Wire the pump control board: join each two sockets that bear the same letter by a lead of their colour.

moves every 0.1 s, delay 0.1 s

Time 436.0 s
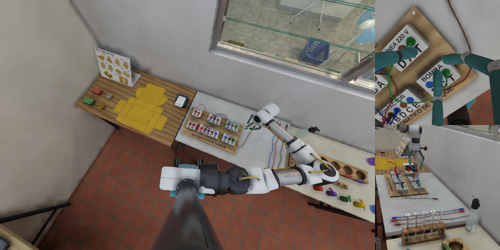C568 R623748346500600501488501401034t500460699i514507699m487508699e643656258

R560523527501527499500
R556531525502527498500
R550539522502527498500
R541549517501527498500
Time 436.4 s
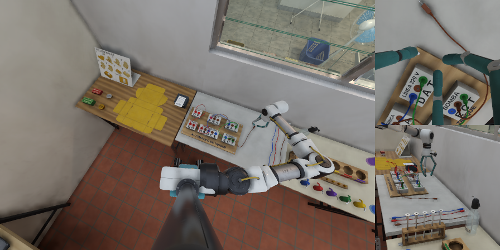C568 R643756356500600502458501409034t500460699i514507699m487508699e641656266

R532556514501527498500
R521561509501524499500
R512562505501521499500
R505555501501514499500
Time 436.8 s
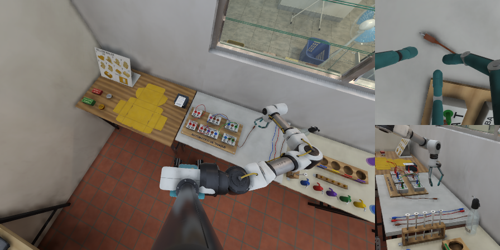C568 R655774361502600502433502426034t500460699i514507699m487508699e638662277

R501545499e488519522
R499528499e491512515
Re494507509
R498502499501500499500
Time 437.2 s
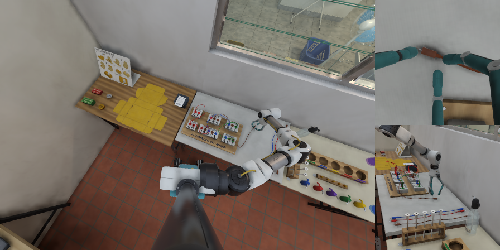C568 R656791362502600502425503434034t500460699i514507699m487508699e634668284

hold
hold
R499498499
R499501499500497500500
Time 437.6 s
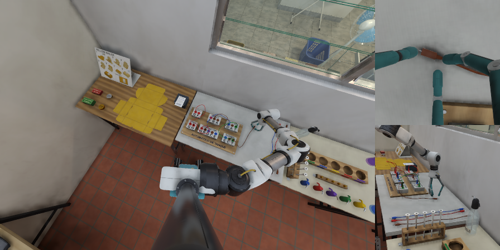C568 R656792362503600502425504434034t500460699i514507699m487508699e634669284

R500506499500491500500
R500511499500488500500
R500514499500487500500
R500513499501490500500
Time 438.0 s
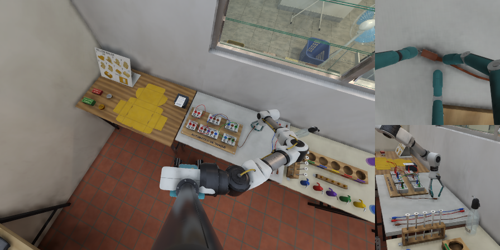C568 R657794362503600503430504429034t500460699i514507699m487508699e634670285

R499511498
R499507499
R498503498500499499500
Rt500499500
